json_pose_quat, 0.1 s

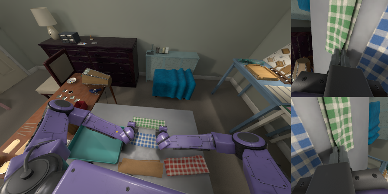R 452 -28 23, 67 6 -74, 74 7 67, 7. L 434 180 24, 67 6 -74, -74 -6 -67, 7. Base. Camera 126 18 730, 64 15 -75, 23 -97 0
{"right": {"position": [0.452, -0.028, 0.023], "rotation": [0.244, 0.629, 0.689, 0.264], "gripper": 0.007}, "left": {"position": [0.434, 0.180, 0.024], "rotation": [0.264, -0.687, 0.632, -0.243], "gripper": 0.007}, "base": [0.000, 0.000, 0.000]}

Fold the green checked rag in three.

{"right": {"position": [0.446, -0.029, 0.026], "rotation": [0.242, 0.630, 0.690, 0.261], "gripper": 0.015}, "left": {"position": [0.428, 0.180, 0.027], "rotation": [0.261, -0.688, 0.633, -0.240], "gripper": 0.015}}
